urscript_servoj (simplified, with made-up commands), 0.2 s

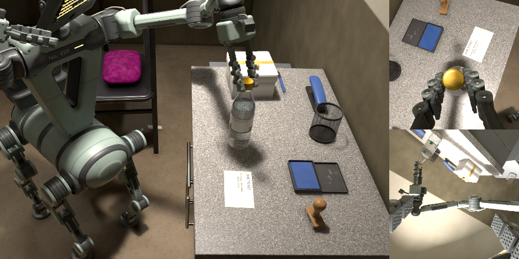R joints 77 62 -4 126 -60 82 -3, 349 -146 1181, 44 83 -35, -89 33 -32, 116. L joints 109 26 -65 61 -103 100 21, 721 169 1094, 47 -11 -88, -22 -98 1, 29. Torso joints 234. Camera 1228 -581 1704, -51 56 -66, 72 69 4
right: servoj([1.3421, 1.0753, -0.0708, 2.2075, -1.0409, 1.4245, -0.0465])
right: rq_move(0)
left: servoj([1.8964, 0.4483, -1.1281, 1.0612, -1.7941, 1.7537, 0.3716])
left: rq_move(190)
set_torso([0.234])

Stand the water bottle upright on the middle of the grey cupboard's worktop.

right: servoj([1.3422, 1.0757, -0.0701, 2.2085, -1.0402, 1.4243, -0.0459])
left: servoj([1.9124, 0.4608, -1.1592, 0.9947, -1.8487, 1.7440, 0.4011])
left: rq_move(211)
